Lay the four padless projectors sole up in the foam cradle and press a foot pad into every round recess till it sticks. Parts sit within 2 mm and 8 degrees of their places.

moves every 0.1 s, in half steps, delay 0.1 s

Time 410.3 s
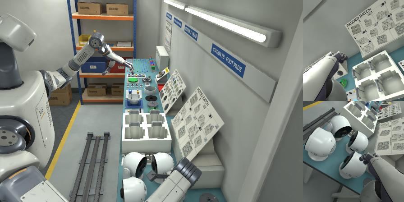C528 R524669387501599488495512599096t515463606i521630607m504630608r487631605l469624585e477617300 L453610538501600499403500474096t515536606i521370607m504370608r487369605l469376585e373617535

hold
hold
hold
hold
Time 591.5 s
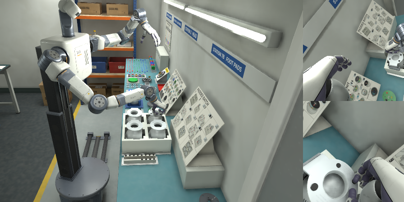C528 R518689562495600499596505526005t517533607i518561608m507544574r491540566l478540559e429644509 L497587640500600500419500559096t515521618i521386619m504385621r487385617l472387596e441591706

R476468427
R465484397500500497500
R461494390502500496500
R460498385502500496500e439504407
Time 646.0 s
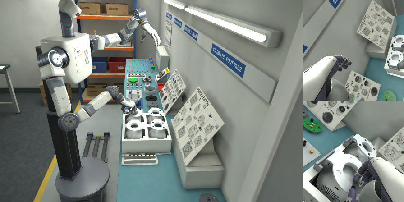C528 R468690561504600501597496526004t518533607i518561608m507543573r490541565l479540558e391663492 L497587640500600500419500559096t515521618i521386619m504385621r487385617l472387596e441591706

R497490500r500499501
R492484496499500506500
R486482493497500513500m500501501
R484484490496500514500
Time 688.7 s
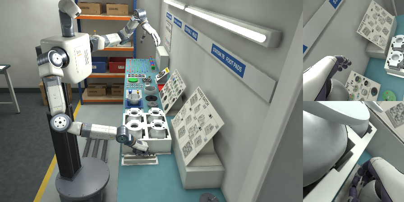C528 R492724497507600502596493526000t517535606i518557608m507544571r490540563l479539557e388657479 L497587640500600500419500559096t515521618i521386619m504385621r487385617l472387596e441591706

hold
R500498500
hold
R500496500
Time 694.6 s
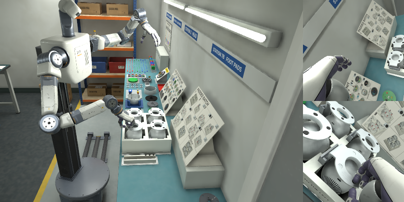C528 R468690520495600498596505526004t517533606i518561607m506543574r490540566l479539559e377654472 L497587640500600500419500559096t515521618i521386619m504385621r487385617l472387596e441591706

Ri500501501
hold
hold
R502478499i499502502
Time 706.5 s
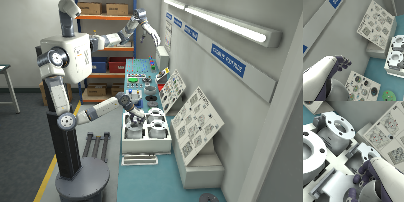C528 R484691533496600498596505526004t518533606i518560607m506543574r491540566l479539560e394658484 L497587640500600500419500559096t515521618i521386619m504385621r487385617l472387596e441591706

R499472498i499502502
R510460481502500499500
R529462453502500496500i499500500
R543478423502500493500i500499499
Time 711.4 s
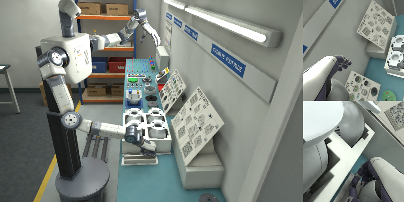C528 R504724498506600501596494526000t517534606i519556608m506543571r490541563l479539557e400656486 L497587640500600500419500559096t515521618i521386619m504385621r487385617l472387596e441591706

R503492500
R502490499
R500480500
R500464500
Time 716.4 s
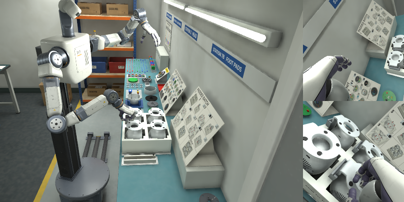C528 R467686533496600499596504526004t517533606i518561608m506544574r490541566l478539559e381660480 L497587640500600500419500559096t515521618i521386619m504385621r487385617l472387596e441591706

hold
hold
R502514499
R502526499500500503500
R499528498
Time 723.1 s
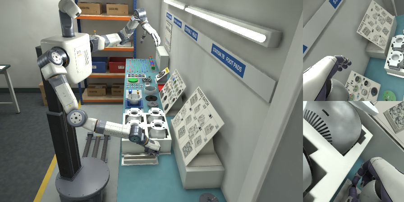C528 R510723499506600502596494526001t518535606i518557608m507544570r490541563l479539557e406655489 L497587640500600500419500559096t515521618i521386619m504385621r487385617l472387596e441591706

R500464500
R500438500
R499414498
R500396500
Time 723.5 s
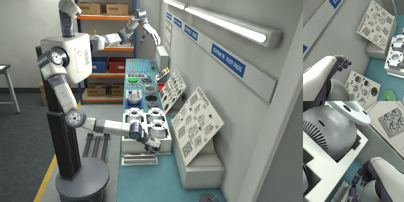C528 R510717499506600502596494526001t518535606i518556608m507544570r490541563l479539557e404655487 L497587640500600500419500559096t515521618i521386619m504385621r487385617l472387596e441591706

R500388500
R495390507e498476466
R484394516e493478467
R467412532
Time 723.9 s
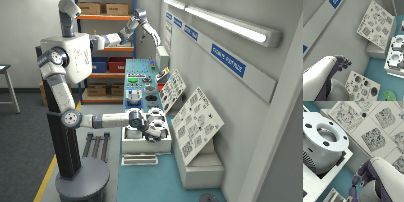C528 R510696499506600501596493526001t518535606i518556608m507544570r490541563l479539557e403651481 L497587640500600500419500559096t515521618i521386619m504385621r487385617l472387596e441591706

R445436553
R429464568500500503500
R421486578
R428502572
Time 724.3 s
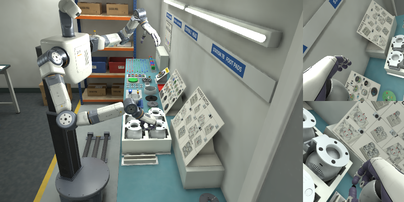C528 R500683508506600501596494526001t518535606i518556608m507544570r490541563l479539557e397651477 L497587640500600500419500559096t515521618i521386619m504385621r487385617l472387596e441591706

R437516565
R456526544
R478536523
R492532506
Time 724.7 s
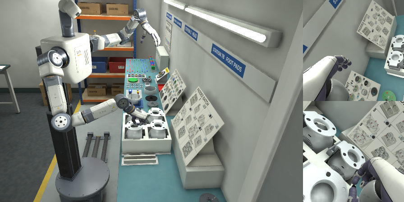C528 R488685520505600501596495526001t518535606i518556608m507544570r490541563l479539557e390656478 L497587640500600500419500559096t515521618i521386619m504385621r487385617l472387596e441591706

R500518500
hold
hold
hold
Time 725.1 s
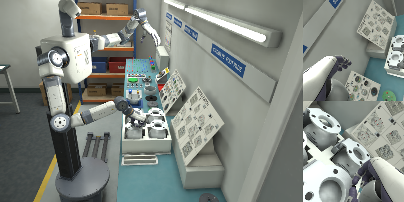C528 R487689521505600501596495526001t518535606i518556608m507544570r490541563l479539557e388657479 L497587640500600500419500559096t515521618i521386619m504385621r487385617l472387596e441591706

R501506502
R501510502501500502500
hold
hold
hold
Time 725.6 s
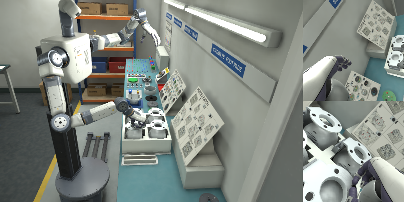C528 R488690521504600502596495526001t518535606i518556608m507544570r490541563l479539557e388657480 L497587640500600500419500559096t515521618i521386619m504385621r487385617l472387596e441591706

hold
Rt500501500i500499500
Rt500499500i500501500
Rt500497501i500503500
Rt500497500
Rt500499500i499504500m500500502r500500501l500500501
Rr500500502l500500502
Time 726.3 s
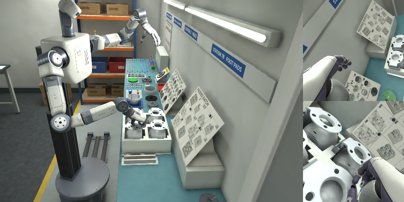C528 R488690521504600502596495526003t518533606i519558608m507544570r490541563l479539557e388657480 L497587640500600500419500559096t515521618i521386619m504385621r487385617l472387596e441591706

Rm500499503
Rm500500502r500500502l500500502
R500498500m500500502
R500492500498500501500
R493486498498500507500
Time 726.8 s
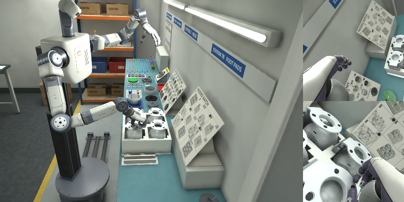C528 R488690521504600502596495526004t518533606i518561608m507544573r490541565l479539559e388657480 L497587640500600500419500559096t515521618i521386619m504385621r487385617l472387596e441591706

R486482496496500511500
R484484493496500514500
R485488494495500512500
R492494496496500508500
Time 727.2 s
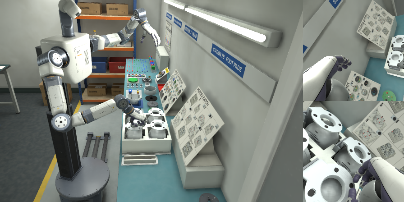C528 R485687520499600500597501526005t518533606i518562608m507544574r490541565l479539560e390656479 L497587640500600500419500559096t515521618i521386619m504385621r487385617l472387596e441591706

hold
hold
R500500500
hold
R499508498
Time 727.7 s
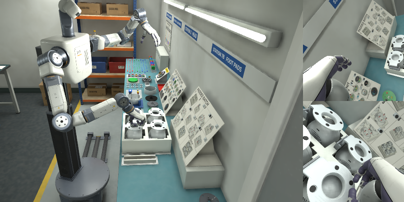C528 R484686520495600498596505526005t518533606i518562608m507544574r490541565l479539560e391655478 L497587640500600500419500559096t515521618i521386619m504385621r487385617l472387596e441591706

R499520498501500502500
R499528498
R500524500
R500516500
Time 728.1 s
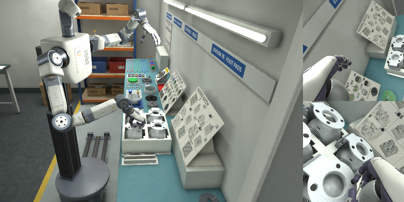C528 R484689519494600499596506526005t518533606i518562608m507544574r490541565l479539560e390656479 L497587640500600500419500559096t515521618i521386619m504385621r487385617l472387596e441591706

hold
hold
Ri500500501
hold
R497502500t500494500i499507501
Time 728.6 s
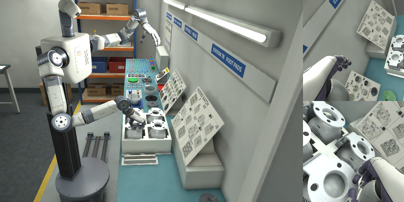C528 R484690519495600499596505526004t518533606i518561607m507544574r490541565l479539560e390656479 L497587640500600500419500559096t515521618i521386619m504385621r487385617l472387596e441591706

R497482500t498484502i497522501
R494456499t496480509i497529508
R484428493t497486508i498520507
R466418484t498491505i499506506
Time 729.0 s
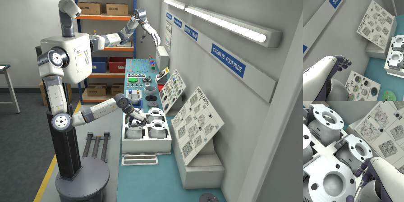C528 R484687519495600499596506526027t516519609i516580610m507544574r490541565l479539560e391655478 L497587640500600500419500559096t515521618i521386619m504385621r487385617l472387596e441591706

R442420473t500495502i500497502
R422428465
R411436461
R411440461
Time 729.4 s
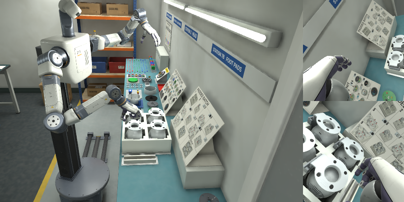C528 R472671514495600498596505526039t515510615i515585616m507544574r490541566l479539560e386651471 L497587640500600499419500559096t515521618i521386619m504385621r487385617l472387596e441591706

R425450466
R443464475
R469480487
hold
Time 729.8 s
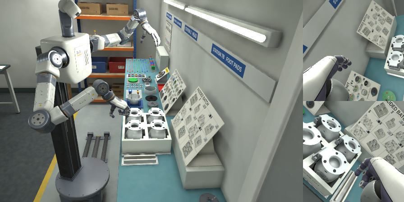C528 R459662508495600498596505526039t515509615i515584616m507544574r490541565l479539560e374644462 L497587640500600499419500559096t515521618i521386619m504385621r487385617l472387596e441591706

hold
hold
hold
hold
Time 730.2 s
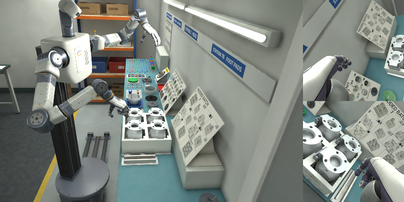C528 R458661508494600498596506526039t515509615i515584616m507544574r490541566l479539560e373643461 L497587640500600500419500559096t515521618i521386619m504385621r487385617l472387596e441591706

hold
hold
hold
hold
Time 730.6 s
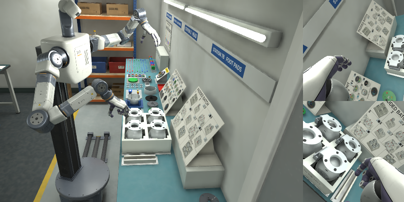C528 R458661508494600499596506526039t515509615i515584616m507544574r490541565l479539560e373643461 L497587640500600500419500559096t515521618i521386619m504385621r487385617l472387596e441591706

hold
hold
hold
hold
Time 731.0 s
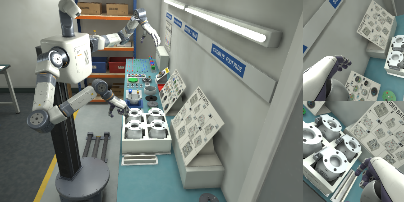C528 R458661508494600499596506526039t515509615i515584616m507544574r490541565l479539560e373643461 L497587640500600500419500559096t515521618i521386619m504385621r487385617l472387596e441591706

done
